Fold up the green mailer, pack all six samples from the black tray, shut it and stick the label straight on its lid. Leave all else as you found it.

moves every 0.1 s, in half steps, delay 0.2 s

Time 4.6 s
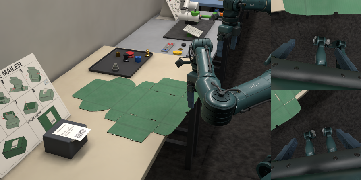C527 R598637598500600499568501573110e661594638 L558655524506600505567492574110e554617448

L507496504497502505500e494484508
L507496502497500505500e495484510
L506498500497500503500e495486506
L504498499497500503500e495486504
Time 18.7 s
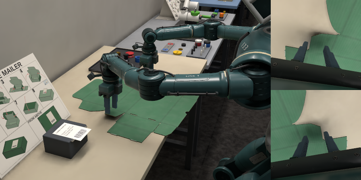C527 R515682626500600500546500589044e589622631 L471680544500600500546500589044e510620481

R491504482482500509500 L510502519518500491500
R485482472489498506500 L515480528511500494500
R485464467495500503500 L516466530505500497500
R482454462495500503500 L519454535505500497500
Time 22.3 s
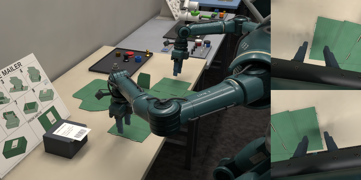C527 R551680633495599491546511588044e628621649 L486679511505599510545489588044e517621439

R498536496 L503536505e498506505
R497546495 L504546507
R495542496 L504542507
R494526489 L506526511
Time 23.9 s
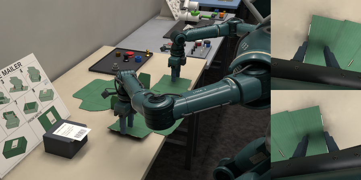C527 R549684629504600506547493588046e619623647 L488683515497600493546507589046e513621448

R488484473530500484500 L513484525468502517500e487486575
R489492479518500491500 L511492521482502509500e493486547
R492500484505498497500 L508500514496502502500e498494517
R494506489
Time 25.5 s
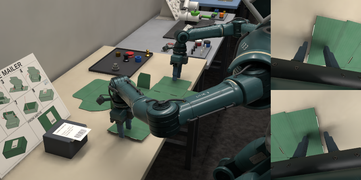C527 R550688632493599484545517588044e629625648 L486686512508599515545483587044e518624439

R490452481481500510500 L509452518519498490500
R487430475481500510500 L513432525519500490500
R483420464482500509500e499478503 L521420534518500491500e496478497
R477420453483500507500e489478501 L526420545516500492500e492476506
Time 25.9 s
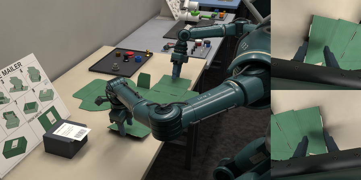C527 R548681629486595473544531584045e631623649 L488680516514595527543469585045e518623436

R474426446485498506500 L530426552514500492500
R469438437491498505500 L532438560
R470450439 L532452560
R480470458 L522470541
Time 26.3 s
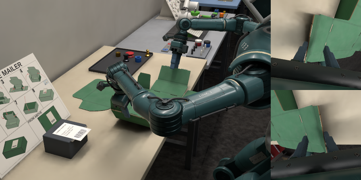C527 R544667621482591464542541581044e629620649 L492665524518591537541459581045e517619438

R495490491 L505490509
R522508541509500495500 L478508459491502505500
R542518579518500491500 L460518420482500509500
R557530590526500486500 L460528403474500514500
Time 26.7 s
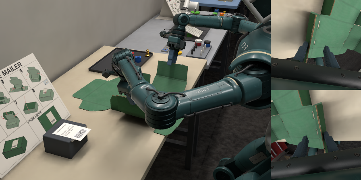C527 R540660613481591463542542581044e624619648 L496658532519591537541458581045e515618443

R564538570530500484500 L479538405470500516500
R577530509523500488500e550488505 L536528431477500512500e523492454
R587516447514500492500 L593516457486500508500e527490452
R585516412511500494500 L619514482489500506500e520492465
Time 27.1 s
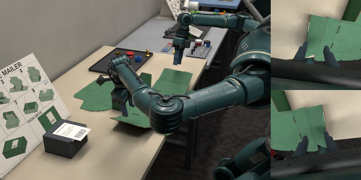C527 R553666629490598481545521587044e634617650 L490665512510598519545479587044e519616433

R567532405508500494500 L617532499490500503500e509506486
R525560410506500494500 L588560530492500502500
R487576421504500495500 L558574553494500501500
R482558449 L530556543
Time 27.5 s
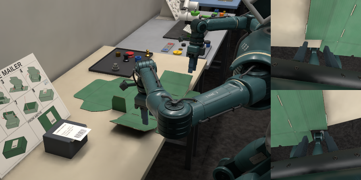C527 R568670614493599488545514588044e640617650 L511669509506599512545487588044e522616429

R492520481 L509520518
hold
R500500500500500500500
R498504501 L500502500
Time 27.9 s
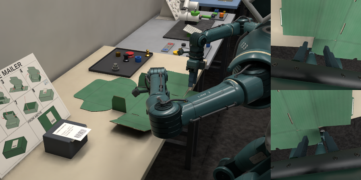C527 R566680603495599490546511588044e631622649 L519679517505599509545490588044e518621437

R501518497495500503500 L505518502
R503532494488500507500 L511534503
R503540494486500507500 L512544505
R502540492486500507500 L510540506
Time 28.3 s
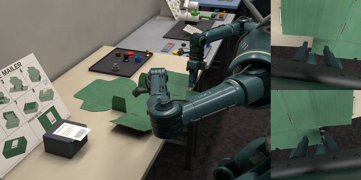C527 R566682603495599489546512588044e632622649 L519680517505599509545489588044e518622437

R499526485 L510526510
R493508483496500502500 L510510515
R490500481 L513506520
R491500487 L513504520
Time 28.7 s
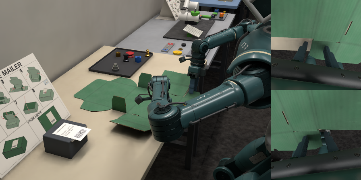C527 R566689601490598480545522587044e636625649 L521688518504600509545490589045e518625438

R495498491505500497500 L510500515
R496494493509500495500 L509496513504502498500
R497488490516498492500 L507486512500502500500
R497484490523498488500 L506478511495500503500
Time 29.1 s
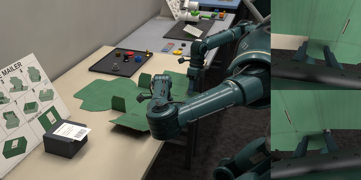C527 R565689599491598482546520587045e633626648 L522688520504600507545492589046e517626441

R495480487526498486500 L507474512486500508500
R494478485526500486500e424488484 L508474514479502511500e476482562
R492476481526500486500 L509474518475502513500
R491476478526498486500 L509474522474502514500
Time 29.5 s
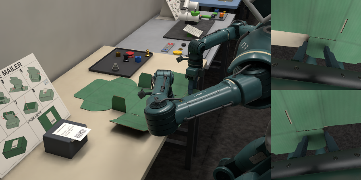C527 R565686599500600499546500589046e623626647 L523684520500600500545500589046e515625446

R490480476526498486500 L512478523474502516500
R489484474523498488500e423482466 L510482524476500515500e490476584
R491490480514498492500e452484478 L508490519486500508500
Re481494490 L505498513
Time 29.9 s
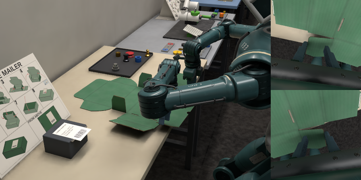C527 R564681597511597521545476586046e606623642 L524679523489597478544524586046e510621462

L504504507504502498500
hold
R499506494492500502500 L502504504507502496500
R506502508480500509500 L494502489519502490500
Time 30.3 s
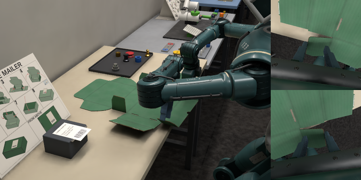C527 R563678595515594530543467584046e600620639 L525677524485594470543533584046e510618470

R512500523464500517500 L487504475535500481500
R517512532455500522500 L483516468544500477500
R514528531452500525500 L485532472548500475500
R509538520455500526500 L491538482546500476500
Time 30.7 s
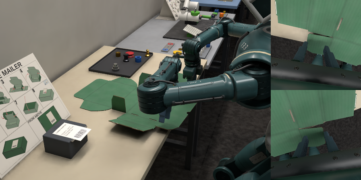C527 R564679597509598517545481587044e609621644 L523677522491598483545519587044e511619459

R501534506462500522500 L497534495542500480500
R495520491472500515500 L505518509529500487500
R490502481482500509500 L510502519518498491500
R487482475489500506500 L514482527508500494500
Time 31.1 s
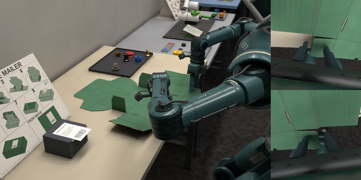C527 R566686601492599485545517587044e634623649 L521684518508599515545483587044e519623435

R484464470495500503500 L516466530505500497500
R481456465496500502500 L517456536505500497500
R479458457495500503500e463488499 L522458541505500497500e483486532
R477462453492500502500 L524462546505500497500
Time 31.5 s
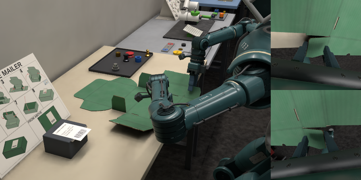C527 R564683597488596476544527585044e635624649 L524681522512596524544473586045e520623434

R476470451490500503500 L526470549509500495500
R476480451488500507500 L525480548512500493500
R477486456484500508500 L523488542516500492500
R477496458481500510500 L523496542519500490500
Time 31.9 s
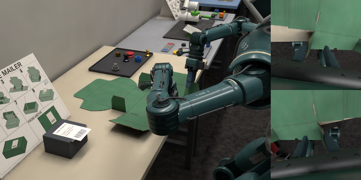C527 R559675587486595471544532584044e627622648 L529673532514595528543468584044e516622441

R478504459477500512500 L522504541523500488500
R479512461475498513500 L521512539525500487500
R483520468479500511500 L518520534523500488500
R486526474484500508500 L514526526518500491500
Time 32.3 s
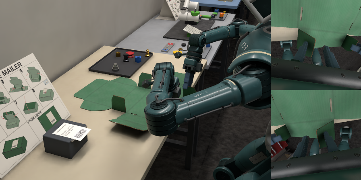C527 R554674578479589459541546579044e624626647 L533672541521589541541454579044e516625444

R490530481489500506500 L510530519511500494500
R493530488493500504500 L507530512505500497500
R496528493 L504528507
R498518496 L502516504
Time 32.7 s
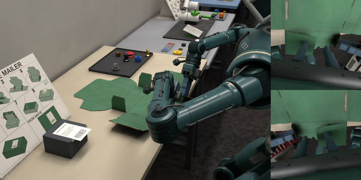C527 R551679572474582448538558572044e625631646 L536677547527581552537442572044e517631444

R501500502502500499500 L498500496498500501500
R511470521509500495500 L489468479491500505500
R521440539514500492500 L478438459484500508500e493450483
R525424548518500491500 L471420450481500510500e493438479
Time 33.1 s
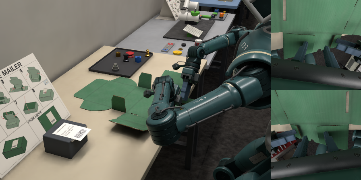C527 R551682571473581447537559572044e625633646 L537681548527581552537441572044e517632444

R525426543519496492500 L469424455481504510508
R518444522523482497500 L464448479487522514500
R511468494525466500500e457472496 L459474504494542519513
R502488474527454504500e438478490 L456494523498554522500
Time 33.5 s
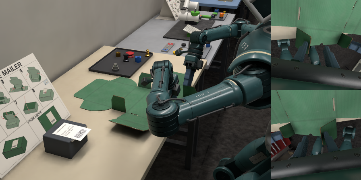C527 R556666581479589459539546580044e626622648 L531664538521589540543455578052e516620442

R497498465526448507503 L454502533500558521510
R497504461524446507500 L453508536500558521500
R495504460525446509500 L453508536501560522511
R495504460527446508500 L453506536501560522500
